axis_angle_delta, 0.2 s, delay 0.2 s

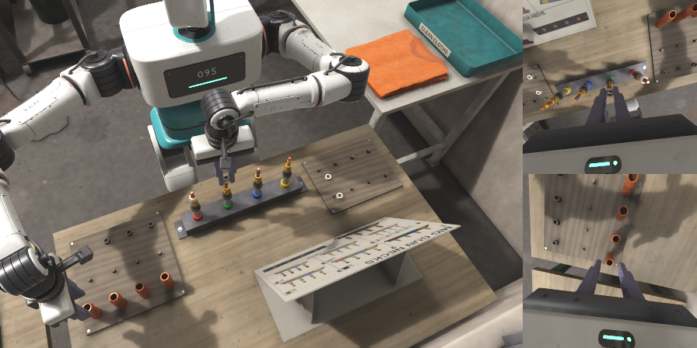R 521 -433 107, 0 0 -100, 99 14 0, 42. L 366 -32 186, 0 0 -100, -8 -100 0, 17. Base. Camera 831 -149 991, -47 22 -85, 37 93 3

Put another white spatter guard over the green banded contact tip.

left position: 0.0 0.0 -2.4; rotation: -0.62 -0.78 -0.05 0.1; gripper: 0.0
base: 0.0 0.0 0.0
